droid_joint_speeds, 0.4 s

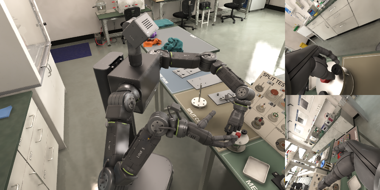R joints 16 54 19 142 49 -67 132, 476 -272 409, 69 73 5, 71 -65 -27, 81, tips 13 -10 103, 18 89 104, 3 90 105, -11 90 102, -24 88 86. L joints 84 25 -95 74 121 -61 -65, 538 22 98, 0 -1 -100, 21 98 -1, 5, tips -2 -26 105, 26 -50 105, 6 -38 58, -8 -35 52, -18 -34 47. Torso joints 743. Base. Camera 434 -729 852, -36 72 -60, 92 39 -8

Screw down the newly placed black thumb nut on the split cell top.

[0.00, 0.00, 0.00, 0.00, 0.00, 0.00, 0.00, 0.00, 0.000, 0.000, 0.000, 0.000, 0.000, 0.000, 0.000, 0.000, 0.000, 0.000, 0.000, 0.000, 0.000, 0.000, 0.000, 0.00, 0.00, 0.00, 0.01, 0.00, 0.00, 0.00, 0.78, 0.042, 0.020, 0.001, -0.039, -0.019, 0.000, 0.000, 0.000, 0.000, 0.000, 0.000, 0.000, 0.000, 0.000, 0.000, 0.000, 0.000, 0.000, 0.000]
